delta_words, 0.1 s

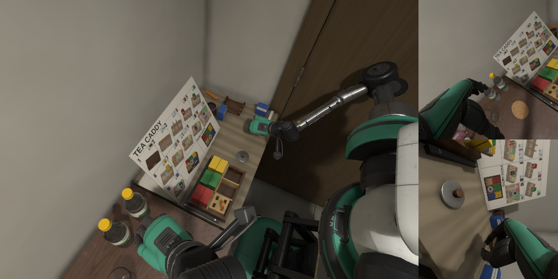R 246 792 611, 12 78 61, -98 -2 21, 3, tips 15 33 124, 16 58 126, 7 44 67, -10 42 59, -22 40 54. L -54 492 80, 0 100 0, 76 0 -65, 96, tips 15 12 123, 21 -106 124, 4 -106 125, -13 -107 122, -28 -104 102. Base. Camera 848, 3 82 57, 100 -4 0

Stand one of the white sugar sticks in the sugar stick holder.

R left 6 up 16 near 9 tipnear 7 ccw 7 tipleft 1 close 3t501507498i501495498m500500500r500501499l500500500 L right 0 B500500500
